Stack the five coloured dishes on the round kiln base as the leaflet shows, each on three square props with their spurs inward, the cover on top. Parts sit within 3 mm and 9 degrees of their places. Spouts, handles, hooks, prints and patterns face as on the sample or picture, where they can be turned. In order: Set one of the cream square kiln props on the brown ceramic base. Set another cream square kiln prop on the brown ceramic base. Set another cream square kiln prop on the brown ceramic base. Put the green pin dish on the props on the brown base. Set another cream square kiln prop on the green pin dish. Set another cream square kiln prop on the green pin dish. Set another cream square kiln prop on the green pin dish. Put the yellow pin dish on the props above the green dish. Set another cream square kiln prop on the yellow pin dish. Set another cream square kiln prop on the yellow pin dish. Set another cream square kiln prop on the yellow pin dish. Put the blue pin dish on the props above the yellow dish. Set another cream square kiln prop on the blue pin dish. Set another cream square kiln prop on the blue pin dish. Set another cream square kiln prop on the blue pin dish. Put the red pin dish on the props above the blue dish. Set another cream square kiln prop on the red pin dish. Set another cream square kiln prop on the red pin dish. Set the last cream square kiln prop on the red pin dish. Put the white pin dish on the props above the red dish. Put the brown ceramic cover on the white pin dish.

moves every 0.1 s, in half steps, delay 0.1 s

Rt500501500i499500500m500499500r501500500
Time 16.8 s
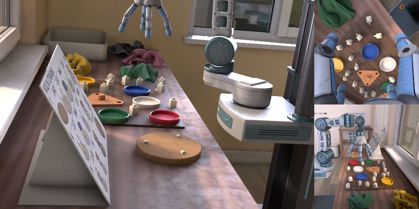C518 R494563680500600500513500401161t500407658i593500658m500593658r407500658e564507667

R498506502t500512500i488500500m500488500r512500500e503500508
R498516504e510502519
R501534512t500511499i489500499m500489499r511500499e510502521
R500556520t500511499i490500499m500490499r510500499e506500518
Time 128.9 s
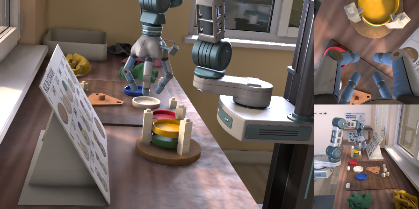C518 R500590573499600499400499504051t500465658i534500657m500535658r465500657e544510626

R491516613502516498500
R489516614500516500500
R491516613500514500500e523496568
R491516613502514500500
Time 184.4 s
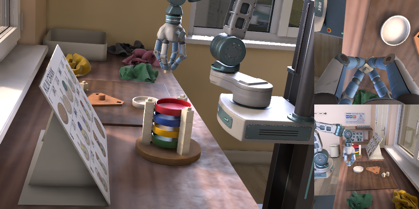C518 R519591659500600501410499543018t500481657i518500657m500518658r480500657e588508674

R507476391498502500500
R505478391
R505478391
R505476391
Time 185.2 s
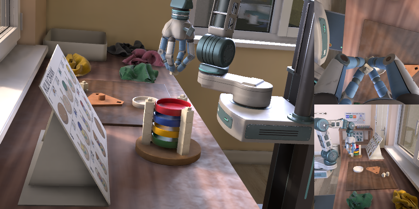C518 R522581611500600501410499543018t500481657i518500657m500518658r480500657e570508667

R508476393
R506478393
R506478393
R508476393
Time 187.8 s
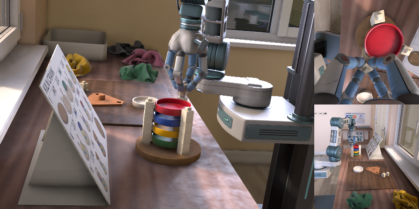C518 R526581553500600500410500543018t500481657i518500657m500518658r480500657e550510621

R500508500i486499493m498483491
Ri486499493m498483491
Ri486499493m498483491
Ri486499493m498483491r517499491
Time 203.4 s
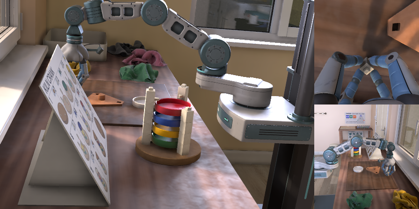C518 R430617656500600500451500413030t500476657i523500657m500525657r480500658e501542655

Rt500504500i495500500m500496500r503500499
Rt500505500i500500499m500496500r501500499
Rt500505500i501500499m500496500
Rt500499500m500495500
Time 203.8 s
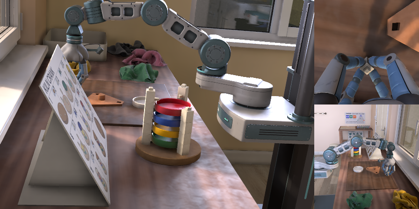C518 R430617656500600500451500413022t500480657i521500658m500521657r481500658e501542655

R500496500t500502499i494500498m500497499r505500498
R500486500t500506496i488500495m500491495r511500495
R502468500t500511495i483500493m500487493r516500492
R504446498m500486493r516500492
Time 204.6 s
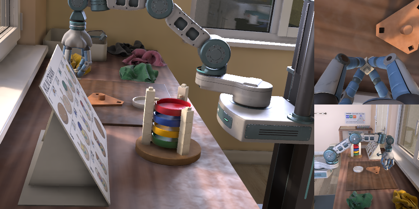C518 R434602650499600500455499411019t500482657i520500657m500519657r482500657e505535653

R550472433500464500500
R548480437500460500500
R546484439500460498500
R544486441500460498500
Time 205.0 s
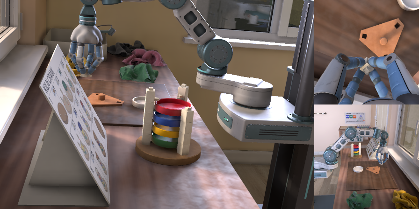C518 R444596637499600500477500403019t500482657i520500657m500519657r482500657e515525648

R544486439500460498500
R546484441500460500500
R544484441500460500500
R544484441500460500500
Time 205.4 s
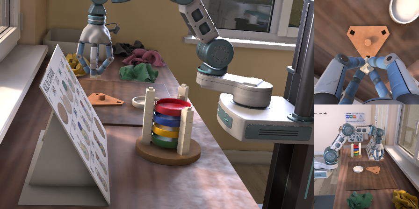C518 R454593623499600500510500400019t500482657i520500657m500519657r482500657e522520644

R544484439500460498500
R544484439500460498500
R544484439500462498500
R544486441500462500500
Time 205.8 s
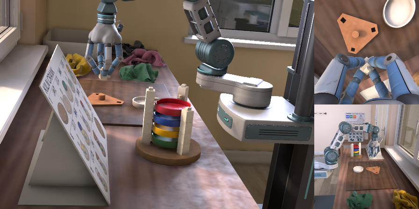C518 R462590612500600500535500406019t500482657i520500657m500519657r482500657e528517641

R544484441500460500500
R544484441500460500500
R544484439500460498500
R544486441500462498500
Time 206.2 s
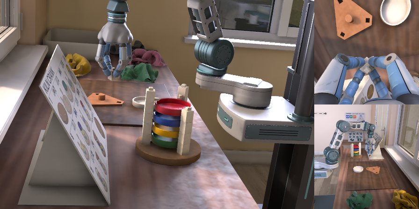C518 R473587598499600500563501422019t500482657i520500657m500519657r482500657e533515637

R544486441500460500500i484499493m499486493r515499493
R546484441500460500500
R544484439500460498500i484499492m499486493r515499493e510502483
R544484439500462498500i484499492m499486493r515499493e508504481
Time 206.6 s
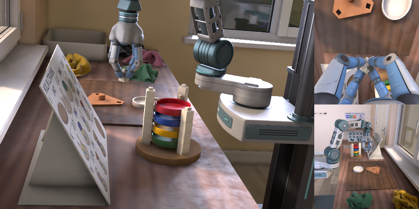C518 R483583586500600500582500443019t500482657i519500657m500519657r482500657e537513633

R544486441500462500500i484499492m499486493r515499493
R544486441498460500500i484499492m499486493r515499493
R544486441498460500500t500508496i487499493m499489494r513499494
R544484441500460500500t500506497i489499494m498491495r510499495
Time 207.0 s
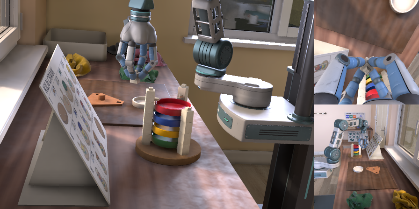C518 R492581573500600500595500469019t500482657i519500657m500519657r482500658e539514628

R544484439500460500500i489499495m498491495r511499495
R544484439500460498500i489499495m498491496r511499495
R544484441500462498500i489499495m498491496r511499495
R544486441500462500500i489499495m498491496r511499495
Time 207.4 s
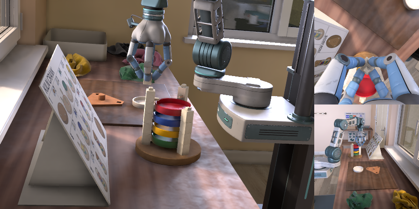C518 R500578562500600500600500495019t500481657i520500657m500519657r482500658e541514622

R544486441500460500500i489499495m498491496r511499495
R544486441500460500500i489499495m498491496r511499495
R544484441500460500500i489499495m498491496r511499495
R544484439500460500500i489499495m498491496r511499495
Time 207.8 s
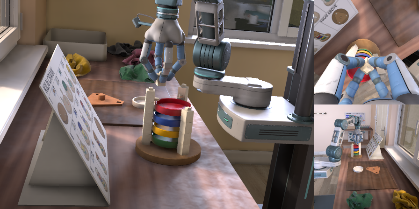C518 R510574550500600500597500523019t500481657i520500657m500519657r482500658e542515614

R548486435500462500500i489499495m498491496r511499495e507516451
R553486428498466500500i489499495m498491496r511499495e510518443
R557488428498472500500i489499495m498491496r511499495e514518438
R550492435500482500500i489499495m498491496r511499495
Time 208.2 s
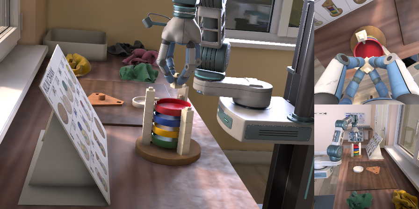C518 R521571534500600500586500551019t500481657i520500657m500520657r482500658e544518603

R537502450500492500500i489499495m498491496r511499495
R521510470i489499495m498491496r511499495
R509510489i489499495m498491496r511499495
Ri489499495m498491496r511499495
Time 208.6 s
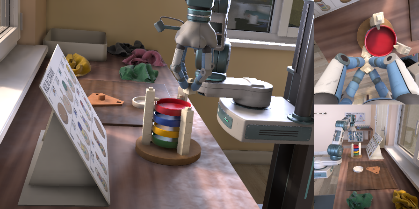C518 R528572525500600500583500556019t500481657i520500657m500520657r482500658e546520594

R500502500i489499495m498491496r511499495
R500500500i489499495m498491496r511499495
Ri489499495m498491496r511498495
R500500500i489499495m498491496r511498495
R500504500i489498495m498491496r511498495
R500512500i489498495m498491496r511498495
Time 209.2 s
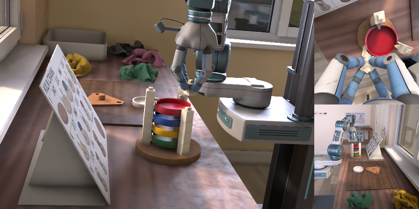C518 R528572525500600500583500556019t500481657i520500657m500520657r482500658e546520593

R500522500i489498495m498491496r511498495
R500532500i489498495m498491496r511498494
R500532500i489498495m498491496r511498494e502496502
R498528500i489498495m498491496r511498494e504494502
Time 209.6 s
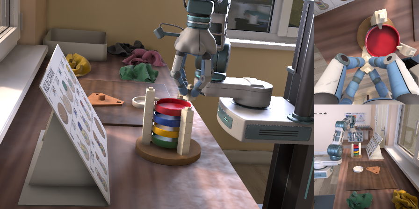C518 R528575525500600500583500556019t500481657i520500657m500520657r482500658e546521594

R500520500t500507497i488498494m498491495r512498494e502496502
R500516500i488498494m498491495r512498494e500500502
R500512500i488498494m498491495r512498494
R500510500i488498495m498491496r512498495
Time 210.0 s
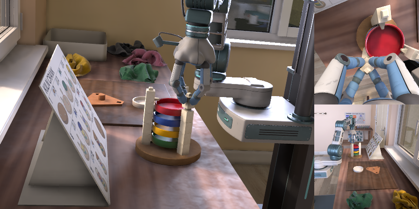C518 R528581524500600500583500556019t500481657i520500657m500519656r482500657e546520594

R500506500i488498495m498491496r512498495
Ri488498495m498491496r512498495
Ri488498494m498491496r512498494
Ri488498494m498491496r512498494
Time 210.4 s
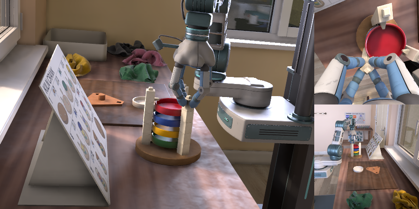C518 R528583524500600500583500556019t500481657i520500657m500520656r482500657e546520594

Ri488498494m498491496r512498494
Rt500504498i494499497m499495498r506499497
R500498500t500499500i500500501m500500499r500500501
R500492500t500498500i502500500m500502500r498500500
R500482500t500496500i504500500m500504500r496500500
R498466504t500490500i510500499m500511500r488500499
R497446510t500486500i514500499m500513500r484500499e496498502
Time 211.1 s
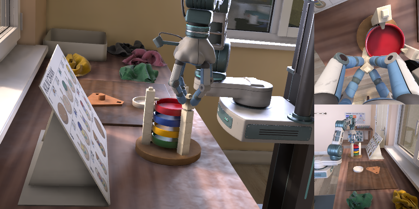C518 R528580524500600500583500556026t500478657i523500657m500523657r479500658e546520594

R491442533500504500500i511500500m500510501r488500500e496494524
R483456570500508500500e500476558
R476476599500516500500e507460588
R473496609500524500500e512460599
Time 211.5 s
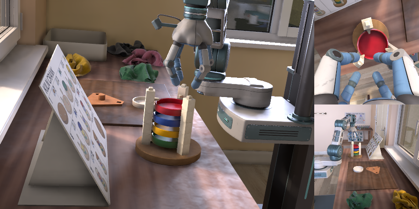C518 R525570534500600499585500553050t500465657i535500657m500534657r466500658e546517600

R473514611502528500500m500501500e512470599
R473522611502528500500
R475526609502528500500
R474532607500530500500
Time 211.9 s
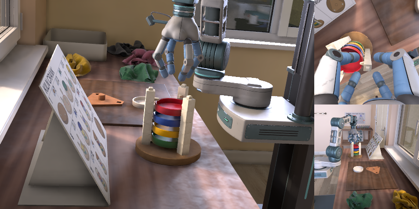C518 R520573558500600500594501535051t500465657i535500657m500535658r465500658e548511622

R472536605500530498500
R472538605500530498500
R474542603502530500500
R476544603502528500500
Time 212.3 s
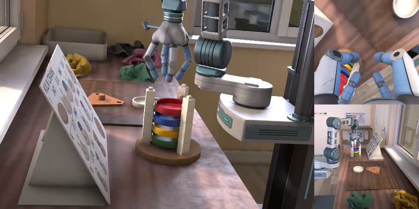C518 R515580577500600499599500516051t500465657i535500657m500535658r465500658e552508639

R474544603500528500500
R474544603500530500500
R474544603500530500500
R474544603502528500500
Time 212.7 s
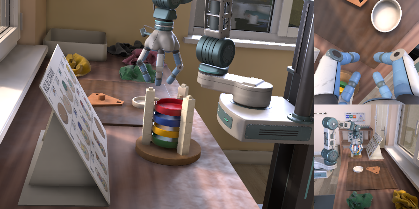C518 R510589599500600499600500495051t500465657i535500657m500535658r465500658e556508651

R476544603502528500500
R476546601500526502500
R477546591500522502500
R481544576502514500500
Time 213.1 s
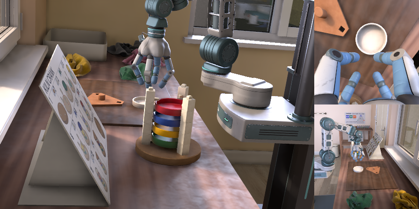C518 R504600623500600499596500473051t500465657i535500657m500535658r465500658e560507659

R487538554502506500500
R493528531
R497518514
hold
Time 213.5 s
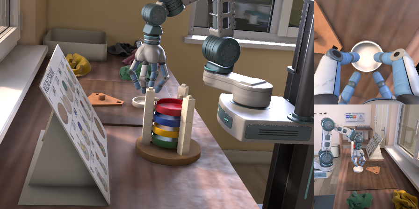C518 R501607633501600500595499469051t500465657i535500657m500535658r465500658e558508660

hold
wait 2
Rm500501500r499500500
Rt500492503i514500504m500509503r487500503
Rt500473505i537500505m500527505r458500504
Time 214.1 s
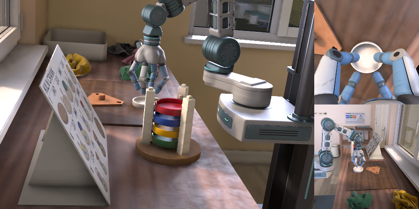C518 R501608633500600500595500469051t500465657i535500657m500535658r465500658e558508660

Rt500457503i568500493m500541503r428500491
Rt500456498i573500480m500549497r434500485
Rt500471496i553500477m500536495r450500478
Rt500483496i523500486
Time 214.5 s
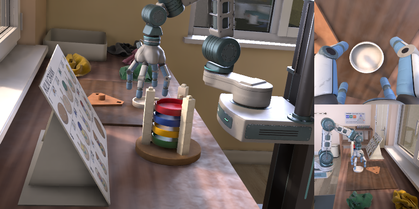C518 R501608633500600500595500469115t500431662i583500660m500565663r414500660e558508660

Ri511500491r486500489
Ri506500495
R500502500t500505500m500495500
R500514500t500512500m500488500
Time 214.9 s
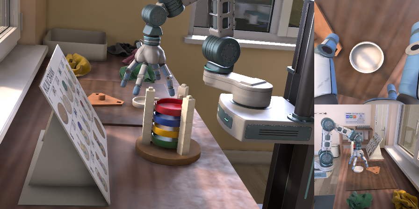C518 R501608633500600500595500469161t500407658i622500640m500593658r377500639e558508660

R500528500t500511500
R500542500t500510499m500490499
R500548500t500511499m500490499
R500542500t500511500m500489500
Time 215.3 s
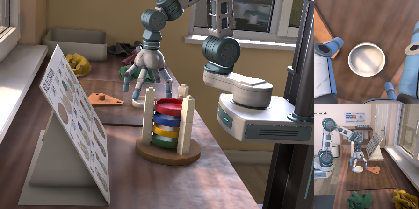C518 R501612633500600500595500469144t500419658i624500638m500582658r376500638e555509659

R502530500t500512500m500488500
R500514500t500513500m500488500
Rt500512500m500488500
R500500500t500512500m500488500
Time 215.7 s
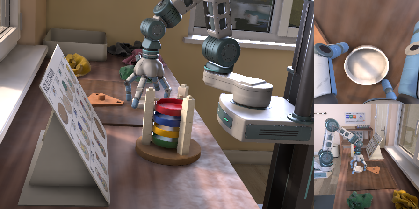C518 R501620633500600500595500469117t500433657i624500638m500569658r376500638e552510657

Rt500506500m500488500
Rt500501500m500499500
Rt500503500i499500501m500495500r502500502
R500492500t500507499i495500504m500490499r506500505
R500480500t500509499i493500506m500487499r507500506
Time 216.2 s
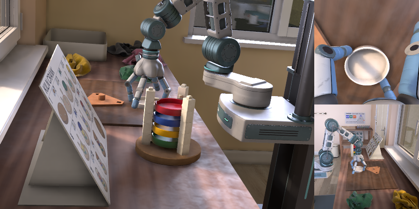C518 R501620633500600500595500469098t500443658i624500638m500560658r376500638e552510657

R500462500i493500506r507500506
R499444494t500509499i493500505m500485498r507500505
R504428478500502500500i493500505r507500505
R508420457i493500505r507500505
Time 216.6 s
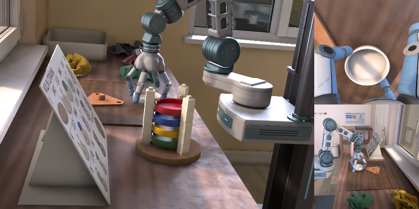C518 R501613633500600500595500469096t500444657i616500645m500559658r384500645e556508659

R511424433500502500500i493500505r507500505
R516432418i493500505r507500505
R517440410500504498500i493500504
R517446406500504498500i494500503r502500501
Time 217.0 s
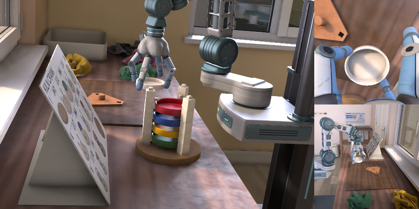C518 R504597620499600500594501467096t500444657i608500651m500559657r393500651e560507658

R517448404500504498500r498500499
R519448404500504500500i495500502
R519450406500504500500i495500502r500500499
R519452406500504500500r499500499
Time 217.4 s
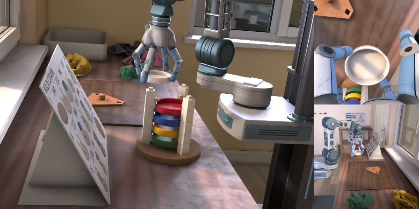C518 R507587603500600500593500464096t500444657i602500654m500559657r394500652e557507651

R517454404498504498500
R516454402498504498500r504500502
R518460400500504500500
R520464398500504500500e473512428
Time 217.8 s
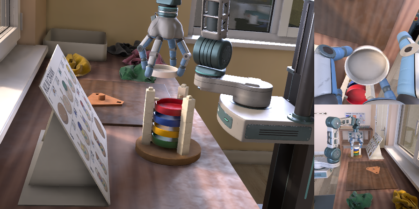C518 R511576580500600500592500461096t500444657i598500655m500559657r393500651e552508639

R520470398500504500500i499500501r505500502
R518476400498504500500
R520484396498504500500r505500502
R518492402
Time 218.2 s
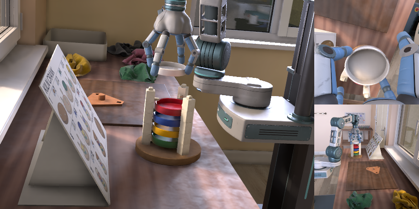C518 R515569558500600500591500458096t500444657i597500656m500559657r400500654e547510623

R514504418500502500500
R512514437
R508516461
R504514481
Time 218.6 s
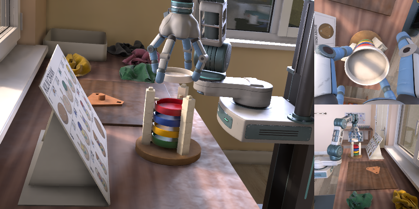C518 R519570541500600501590500456096t500444657i597500656m500559657r402500655e545514606

R500510496e504496500
Re504494504
hold
hold
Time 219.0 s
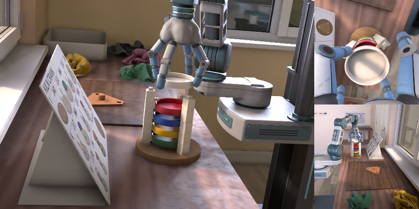C518 R519572538500600500590500456096t500444657i597500656m500559657r403500656e546514605

R500504500
R500510500
R498518502
R498524502
